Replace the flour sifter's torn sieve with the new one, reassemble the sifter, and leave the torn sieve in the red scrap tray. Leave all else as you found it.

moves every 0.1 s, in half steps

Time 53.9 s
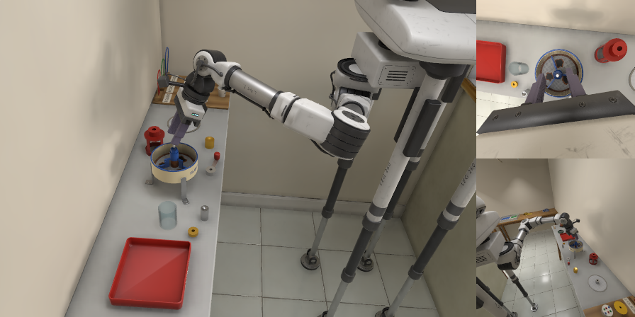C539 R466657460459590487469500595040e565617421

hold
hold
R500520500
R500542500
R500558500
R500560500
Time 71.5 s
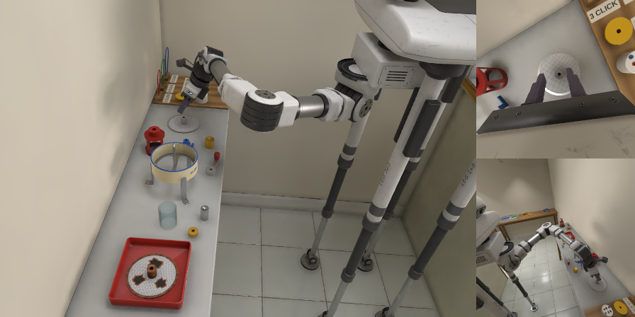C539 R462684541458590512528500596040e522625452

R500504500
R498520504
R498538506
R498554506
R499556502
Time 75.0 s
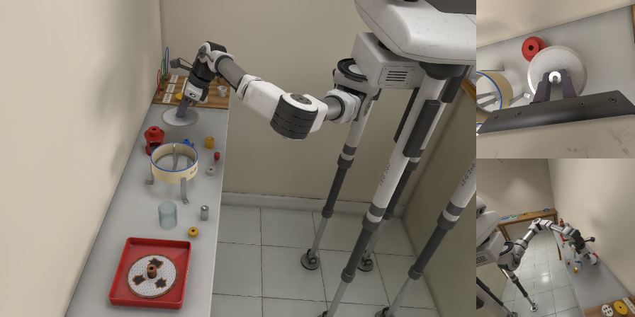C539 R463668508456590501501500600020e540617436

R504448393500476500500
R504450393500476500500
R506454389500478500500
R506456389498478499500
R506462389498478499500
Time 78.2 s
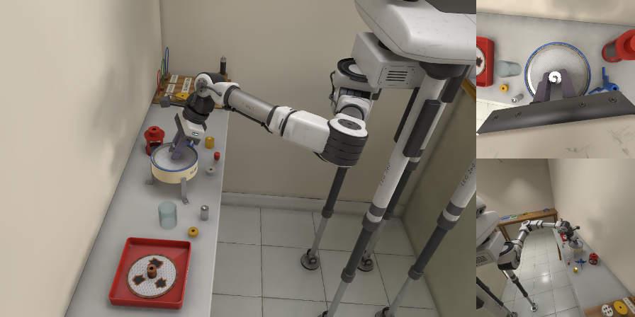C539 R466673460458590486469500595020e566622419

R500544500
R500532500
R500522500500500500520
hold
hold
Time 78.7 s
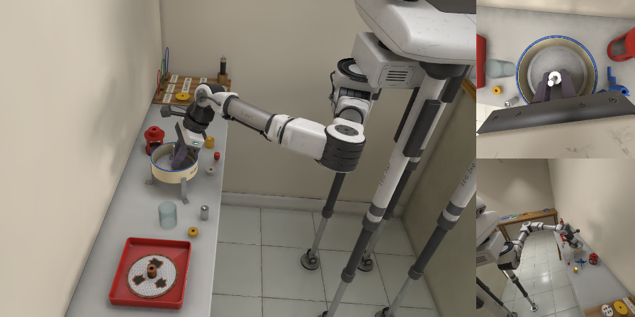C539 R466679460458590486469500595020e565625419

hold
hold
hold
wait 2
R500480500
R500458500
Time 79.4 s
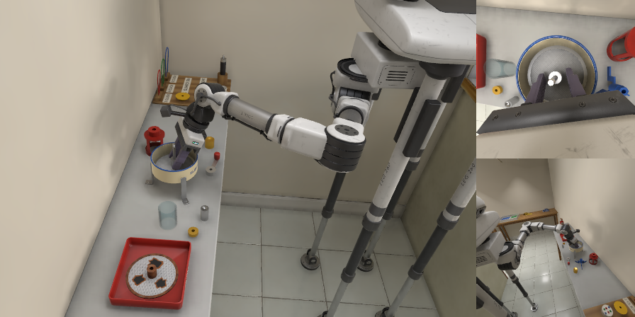C539 R466678460458590486469500595040e565625419

R500432500
R500420500
R499422502
R501436509500502500500
R503460528500506500500
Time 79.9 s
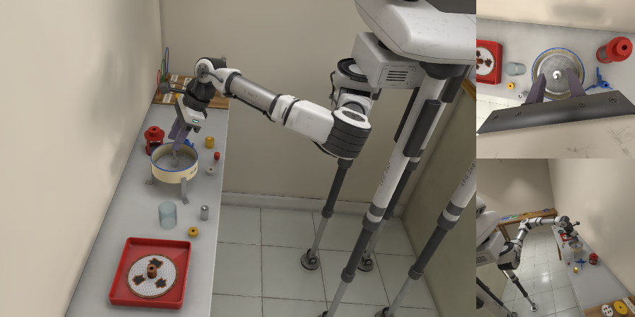C539 R466660461458590487469500595040e566616421

R506484548498510499500
R507510575498514499500
R509528591500518500500
R512542601501522498500
R512550599501522498500
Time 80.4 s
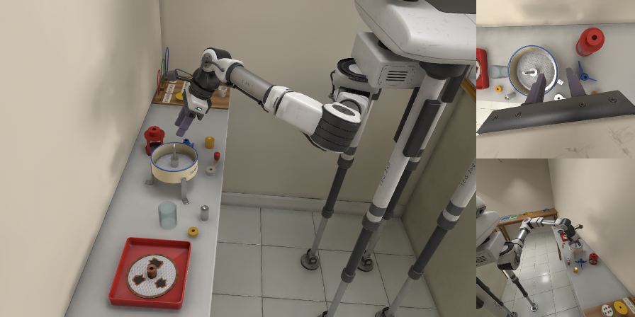C539 R468663479457590491482501598040e559615424

R511554592501520498500
R509554580500516500500
R506546557500512500500
R505536535502508501500
R503520514
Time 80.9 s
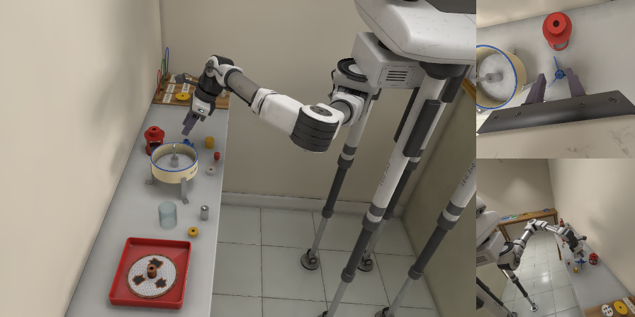C539 R470675496457590497494501600040e550620427

R502506505501502498500
hold
hold
hold
R499522497
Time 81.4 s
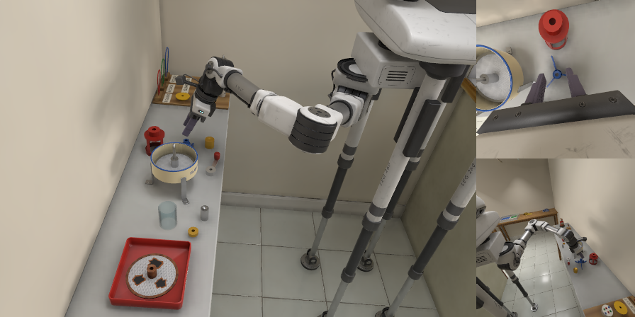C539 R470676497457590498495500600040e550620427

R499544497
R499562497
R500562500
R500552500
R500536500
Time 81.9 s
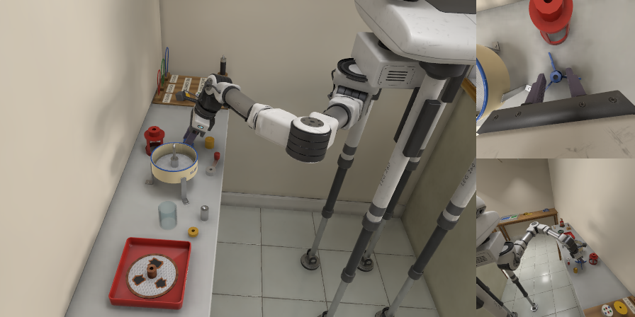C539 R470690497457590498495500600040e548626427

R500518500
R500506500
hold
R500500500500500500474
hold
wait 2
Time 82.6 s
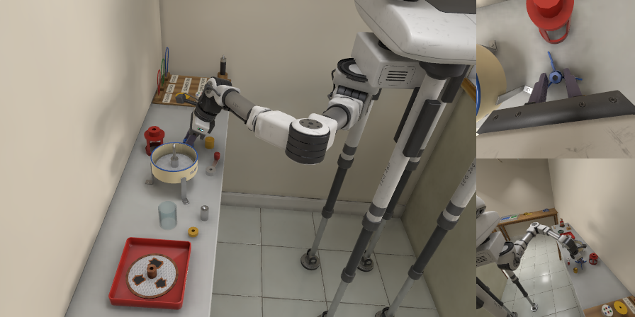C539 R470691497457590498495500600025e548627427

hold
hold
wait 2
R500480500500500500490
R501454498500498500500
R500424496499494502500
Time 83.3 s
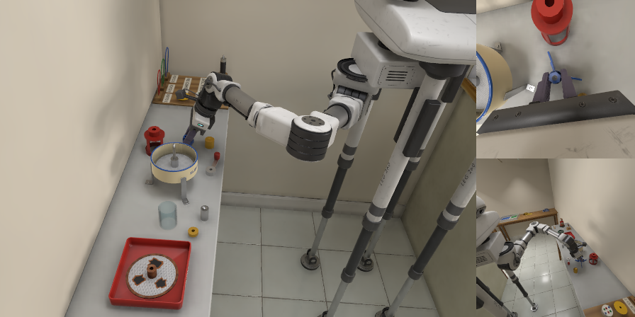C539 R470685497457590497494500600021e549625427

R499406493500492500500
R497394488500490500500
R497390481500488500500
R498390473500488500500
R497394466500488500500
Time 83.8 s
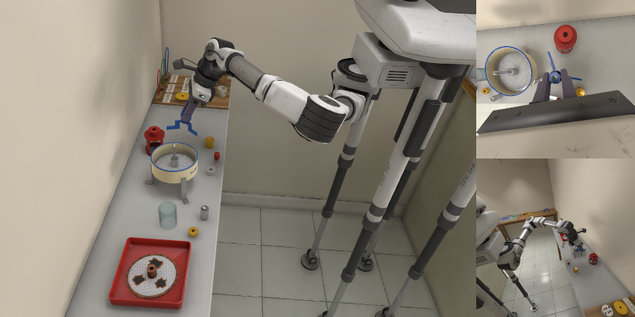C539 R469659492457590493485500599021e553613428

R495398455500488500500e522470500
R494404443500488500500e511500494
R491418429500488500500e514510488
R490436415500488500500e523502488
R491464409500488500500
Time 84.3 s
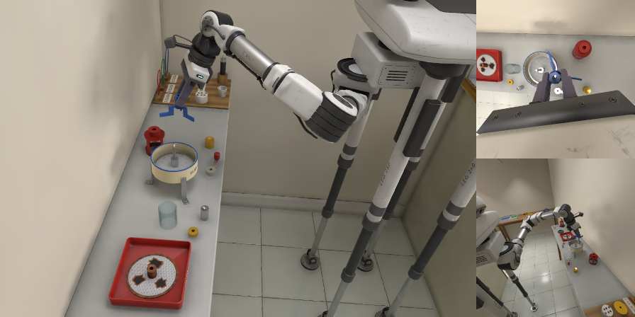C539 R468638475459590490475500597021e557610427

R490496411499490502500
R491536424497490501500
R493562440498490499500
R497572466
R498570484500496500500
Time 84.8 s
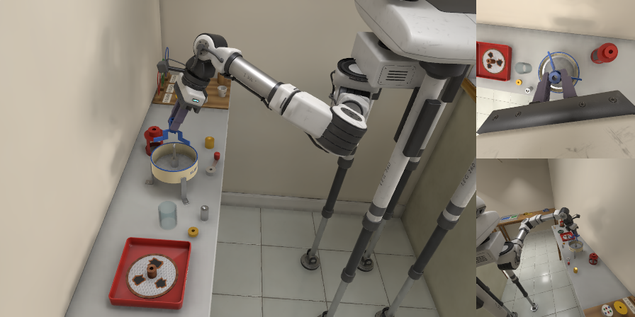C539 R466649460460590486468500595021e563616422

R499560497
R499546502
R502524501
hold
R500500500
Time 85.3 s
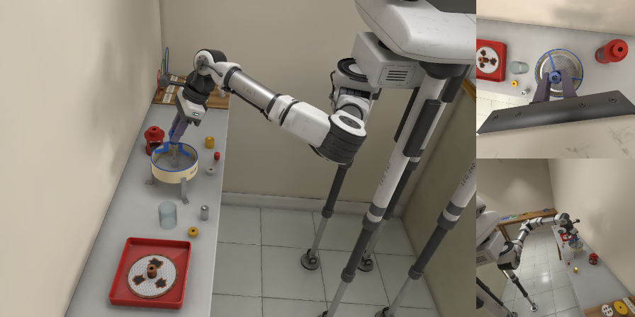C539 R466657460459590486467500595021e564620420

hold
hold
R500504500
R500508500
R500516500
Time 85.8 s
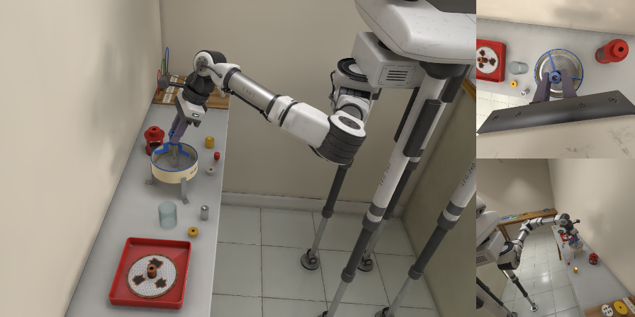C539 R466658460459590486467500595021e564621420

R500520500
R500524500
R500522500
hold
hold
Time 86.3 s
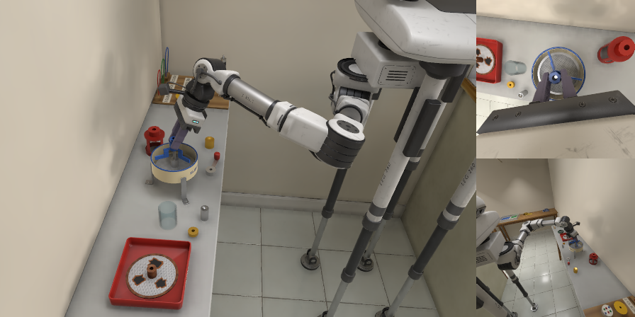C539 R466663460459590486467500594021e564623420

R500500500
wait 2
R500516500
R500530500502500501500
R500538500
R500534500
R500526500
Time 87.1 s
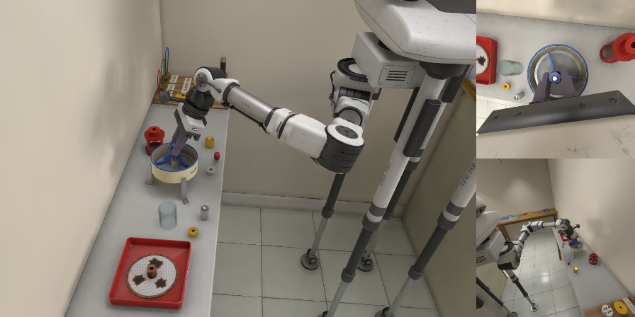C539 R466669460459590486467500595021e564626419

R500518500500500500519
R500508500
R500504500
hold
hold
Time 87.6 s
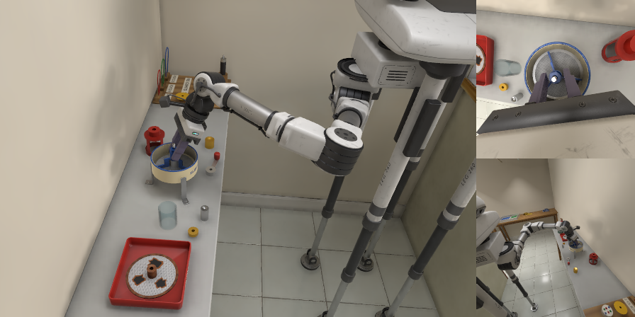C539 R466672460459590486467500595038e564627419

hold
hold
hold
R500476500
R502454501
R502440501
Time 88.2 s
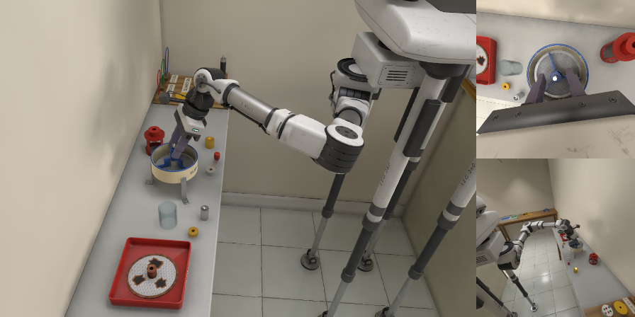C539 R466667460459590486467500595040e564625419

R506446502500498500506
R519466512500492500500
R537492525500484500500
R559522536501474498500e506494501
R571546543499466497500e503500499
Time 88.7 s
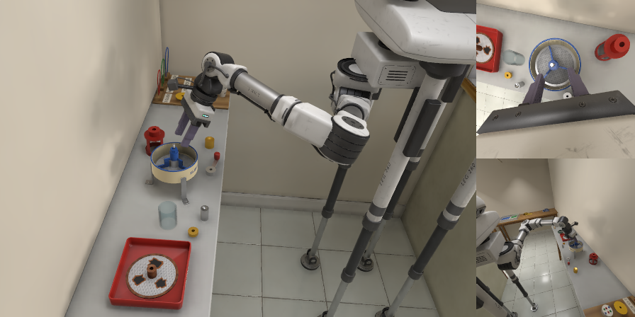C539 R473661464461590482458499591046e566620420

R575564547501460498500
R573570544501460498500
R562578537501460498500
R550582530501464498500
R533572519501472498500
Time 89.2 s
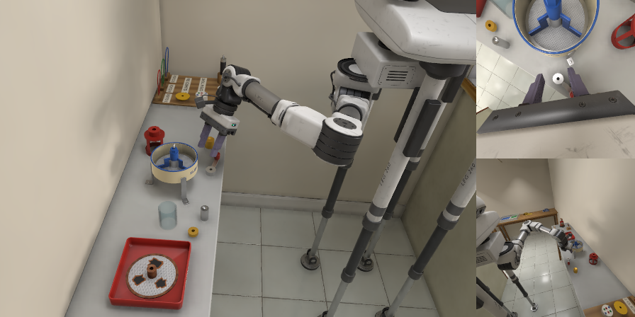C539 R489679474469591471430500572046e562622421

R518552510501482498500
R506526502
R502510501
hold
R500500500
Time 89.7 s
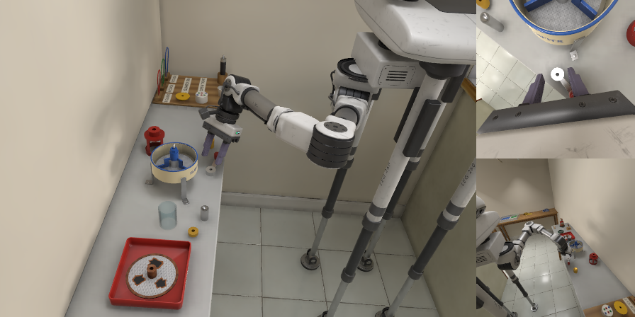C539 R492686476472591469425500566046e560625421

hold
R500510500
R500526500500502500500
R498542499
R498550499500502500500
R500548500
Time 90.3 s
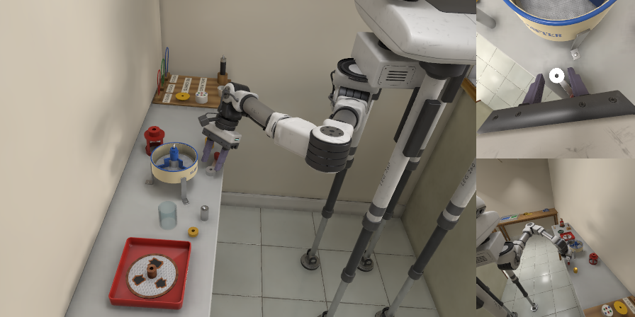C539 R492694475472591469425500567046e559628421

R502538501
R500522500
hold
R500502500
hold
R501500498500500500472
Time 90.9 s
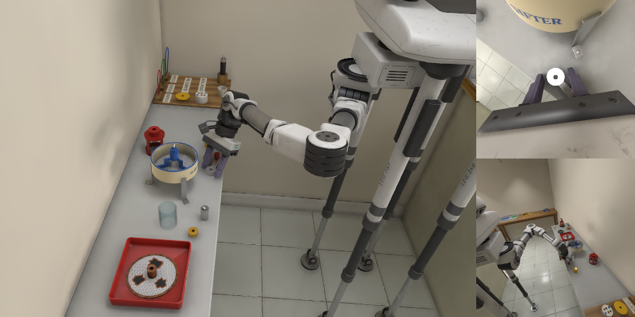C539 R492699476472591469426500567046e558631421

hold
R500500500
hold
hold
hold
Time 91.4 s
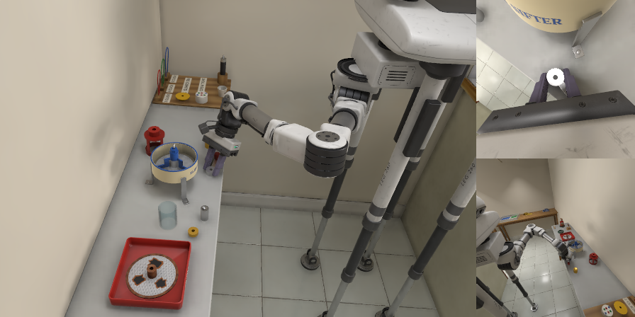C539 R492699475472591469426500567030e558631421

hold
hold
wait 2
R500478500
R498454499500498500500
R497424497500494500500
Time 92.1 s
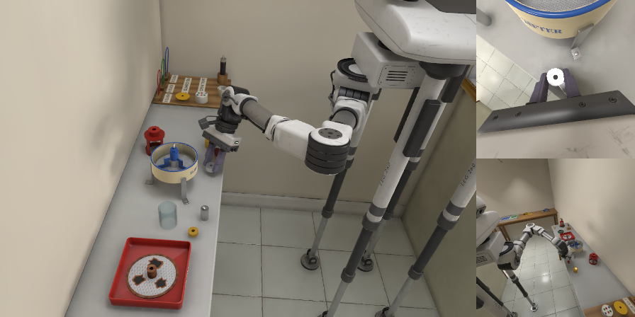C539 R492693475472591469425500566029e559629421

R492404492500490500500
R483392488500486500500
R475392483500484500500
R462398477498484499500
R452404471498486499500
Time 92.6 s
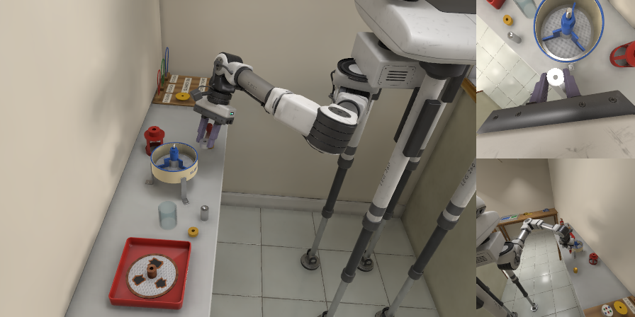C539 R485667471477591466417500556029e559617424

R436418462500486500500
R426436455500486500500
R423466452500488500500
R429490457499490502500
R452512471499494502500
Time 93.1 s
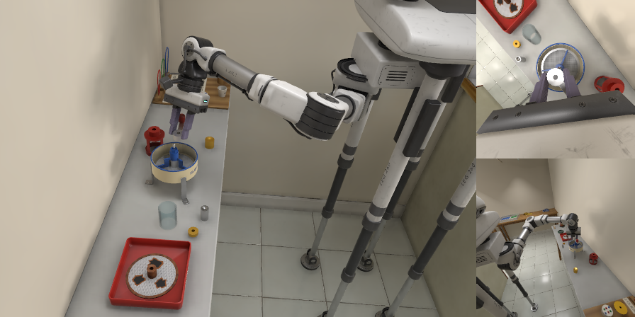C539 R468656461481591464412500547029e552612429

R476522485
R493518495
hold
R500502500
R499502502500498500500
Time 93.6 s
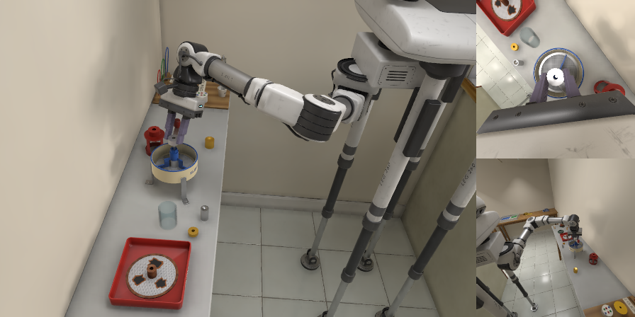C539 R466659460480591463412500547029e551613429

hold
hold
hold
R501500498
R501504498
R501508498
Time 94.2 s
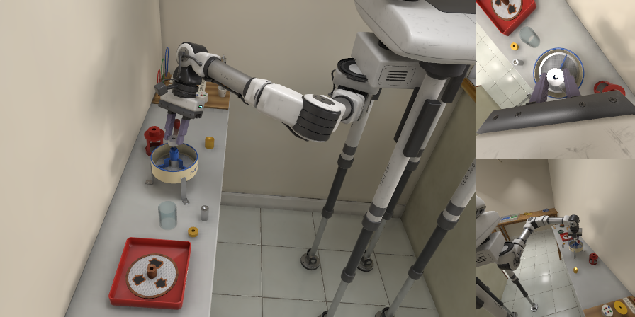C539 R466660460481591463411500546029e550613429

R500512500
R500512500
R500512500e500512496
R500512500
R500512500
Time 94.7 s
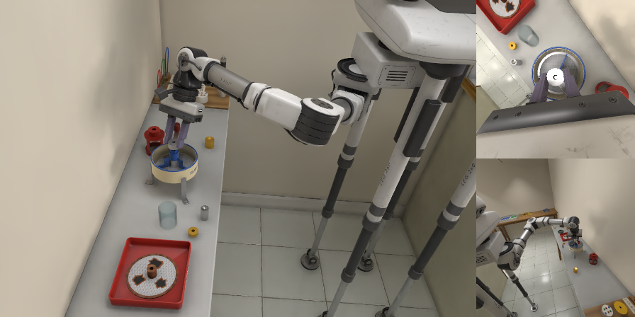C539 R466663459481591463411500546029e550615429

R500512500
R500512500
R500512500
R500512500
R500512500
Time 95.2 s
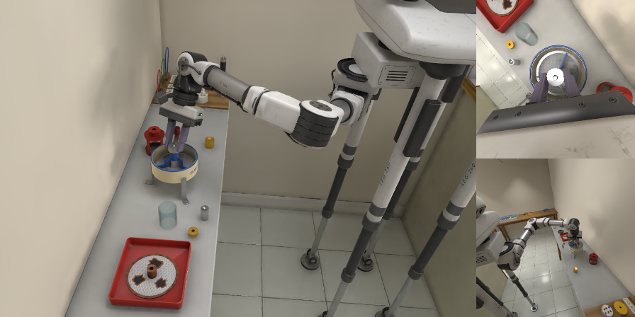C539 R466666460481591463411500546029e550617428

R500512500
R500510500
R500506500
hold
R500506500
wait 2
R500500500500500500500
hold
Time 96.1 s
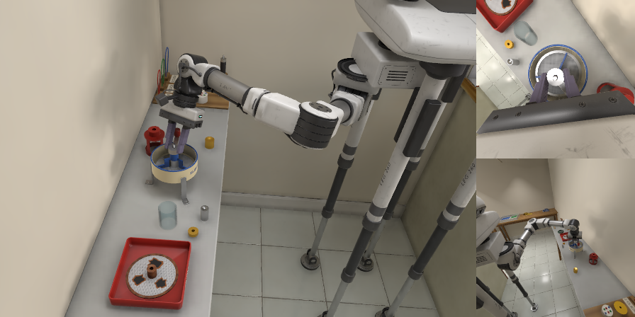C539 R466667460480591463411500546029e550617428

hold
hold
R500500500500500500517
hold
hold
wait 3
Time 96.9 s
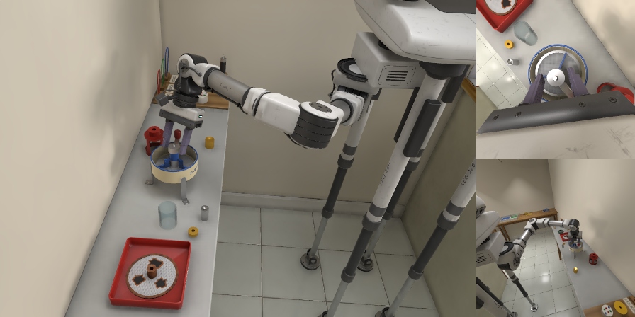C539 R466667460480591463411500546046e550617428

R500494500
R500476500
R502460496501502498500
R505450489503506497500
R510460472507510494494
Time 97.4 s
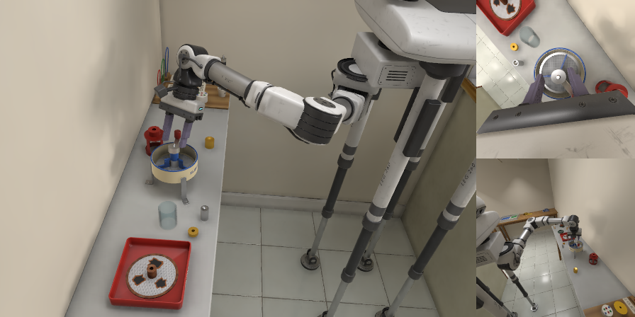C539 R467659458481592465413500549046e551614428

R519482445509514493500
R528508423513518490500
R536530411514524487500
R537544407518528484500
R537552407518530484500
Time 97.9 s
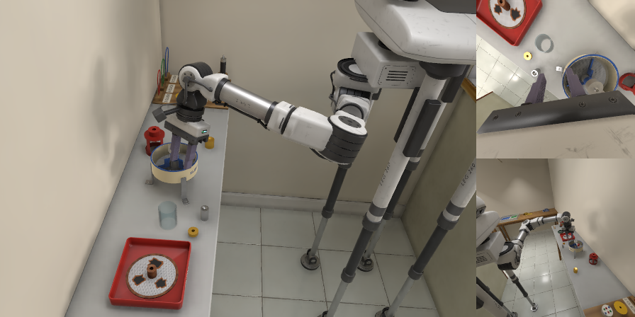C539 R475664438486597480424502565040e565620420

R537558409518528484500
R535564413518528484500
R533568418518528484500
R529570426515526485500
R525566441512520488500
